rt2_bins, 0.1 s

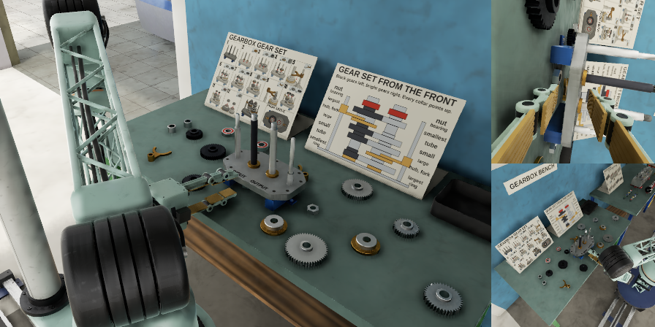R 538 338 56, 99 -8 -13, 13 -1 99, 50. Camera -160 -394 798, 61 57 -55, 69 -73 0

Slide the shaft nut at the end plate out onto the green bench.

0 132 129 128 127 130 133 183
